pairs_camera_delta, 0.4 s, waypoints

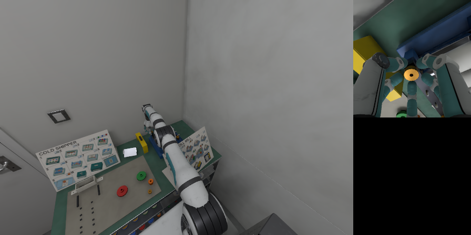R -232 130 1093, 0 80 60, 62 47 -63, 36, tips 0 -26 146, 24 -8 146, 15 21 146, -15 21 146, -25 -8 146. Base. Camera 906, 0 -80 -60

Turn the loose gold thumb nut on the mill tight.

position x=-1 y=+0 z=+1 rotation rx=+0.0 ry=-30.1 rz=-22.2 grip=-1 thumb thumb_x=+0 thumb_y=+0 thumb_z=+0 index index_x=+0 index_y=+0 index_z=+0 middle middle_x=+0 middle_y=+0 middle_z=+1 ring ring_x=-1 ring_y=+0 ring_z=+0 little little_x=+0 little_y=+0 little_z=+0 | base forward=+0 left=+0 turn_left=+0.0
